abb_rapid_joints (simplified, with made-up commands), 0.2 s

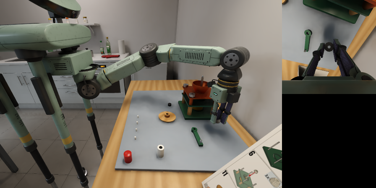R joints -17 114 101 64 63 91 -153, 828 -167 87, 0 0 -100, 95 31 0, 26. Torso joints 610. Base. Camera 551 -617 429, -7 89 -45, 100 6 -4
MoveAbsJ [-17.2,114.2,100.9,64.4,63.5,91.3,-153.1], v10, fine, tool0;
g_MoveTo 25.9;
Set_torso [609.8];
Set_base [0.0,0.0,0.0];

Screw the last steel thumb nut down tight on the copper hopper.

MoveAbsJ [-16.6,112.0,102.0,67.5,65.1,88.1,-152.6], v200, fine, tool0;
g_MoveTo 17.6;
Set_base [0.1,0.0,0.0];
